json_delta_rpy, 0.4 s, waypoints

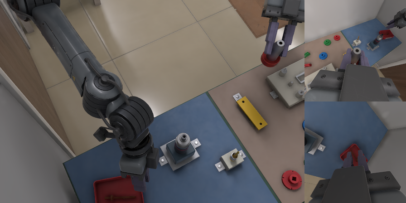R 564 -302 130, 42 -14 -90, 66 -64 40, 18. L 463 112 260, 63 -53 -56, -64 -77 0, 24. Camera 697 -345 914, -36 19 -91, 47 88 0

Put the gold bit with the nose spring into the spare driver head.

{"right": {"position": {"x": 8.3, "y": 60.2, "z": 43.0}, "rotation": {"roll": 8.2, "pitch": -7.4, "yaw": -10.9}}, "left": {"position": {"x": 0.1, "y": 0.2, "z": 0.6}, "rotation": {"roll": -0.3, "pitch": 0.1, "yaw": -0.3}, "grip": 0.00}}
